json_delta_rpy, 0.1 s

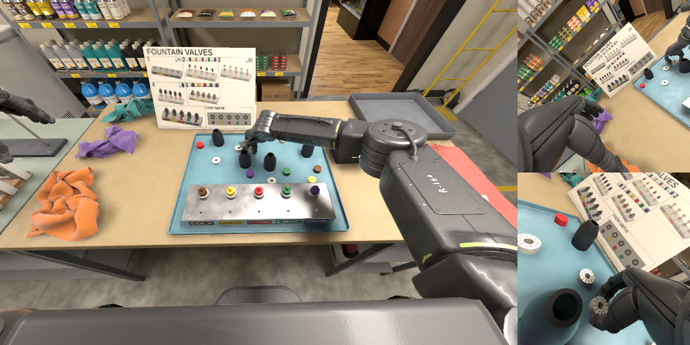R 627 12 17, 0 0 -100, 92 39 0, 24, tips 13 20 105, 20 56 106, 6 57 105, -9 34 56, -18 33 50. L 382 402 307, 0 0 -100, -100 0 0, 81, tips 13 10 103, 18 -89 104, 3 -89 105, -11 -90 102, -24 -88 86. Base. Head -1 53. Camera 127 0 528, 60 -2 -80, -2 -100 0

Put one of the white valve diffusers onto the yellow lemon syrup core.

{"right": {"position": {"x": -0.2, "y": 0.0, "z": 6.1}, "grip": 0.09, "thumb": {"thumb_x": 0.0, "thumb_y": 5.0, "thumb_z": -2.1}, "index": {"index_x": 0.0, "index_y": -2.3, "index_z": -0.2}, "middle": {"middle_x": -1.0, "middle_y": -3.3, "middle_z": -0.2}, "ring": {"ring_x": 0.0, "ring_y": 0.0, "ring_z": -1.2}}}
